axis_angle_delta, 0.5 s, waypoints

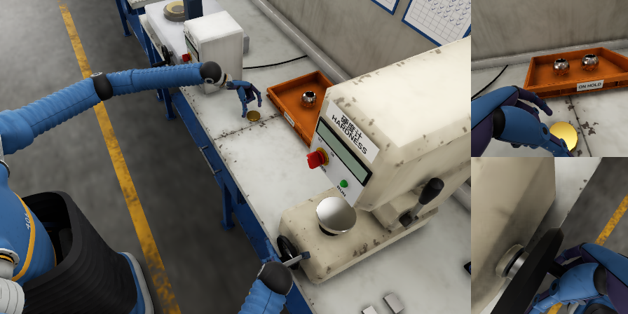R 744 -355 7, 28 83 -48, 0 -50 -87, 45, tips 15 -1 143, 15 84 142, 7 34 81, -9 31 71. L 977 203 39, 15 -55 -82, -96 -27 0, 50, tips 15 4 142, 15 -87 142, 6 -34 80, -9 -31 71. Camera 473 -651 1020, 27 54 -80, 89 -45 0

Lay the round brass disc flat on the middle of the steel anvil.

right position: -0.1 -0.5 0.1; rotation: 0.08 0.41 0.91 0.6; gripper: 4.5; thumb: 0.0 0.0 0.0; index: 0.0 0.1 0.0; middle: -0.1 0.0 0.0; ring: 0.0 0.0 -0.3
left position: 0.2 -0.7 -2.6; rotation: 0.04 -0.76 0.65 0.2; gripper: 4.9; thumb: 0.0 0.0 0.0; index: 0.0 0.1 0.0; middle: 0.0 0.0 0.0; ring: 0.0 0.1 0.0
